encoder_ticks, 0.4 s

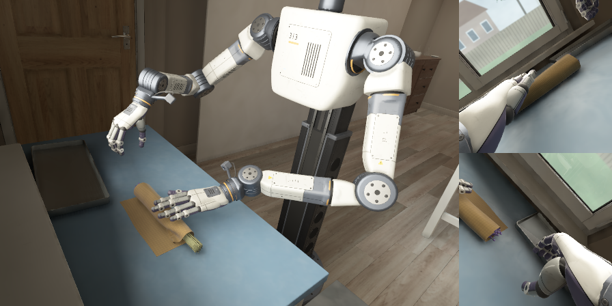R joints 25 40 -28 103 37 -69 18, 571 -248 102, -1 0 -100, 97 24 -1, 62, tips 15 8 124, 21 85 125, 4 85 125, -13 86 121, -28 88 109. L joints 16 23 -59 94 -38 -41 81, 537 25 -7, 48 -20 -86, -85 14 -51, 30, tips 56 -104 74, 27 -144 97, 4 -153 102, -17 -142 102, -39 -123 85. Torso joints 725. Base. Camera 895 590 556, -59 -67 -45, -78 61 11
2330,2501,1729,3218,2466,1260,2247,62,15,8,124,21,85,125,4,85,125,-13,86,121,-28,88,109,2230,2311,1382,3113,1615,1581,2966,30,56,-104,74,27,-144,97,4,-153,102,-17,-142,102,-39,-123,85,725,0,0,2048

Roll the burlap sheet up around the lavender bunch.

2331,2499,1727,3214,2465,1261,2246,62,15,9,124,21,84,125,4,84,125,-13,85,121,-27,88,109,2202,2298,1382,3089,1555,1589,3007,29,57,-104,74,26,-144,97,4,-154,102,-18,-145,98,-39,-123,85,726,0,0,2048
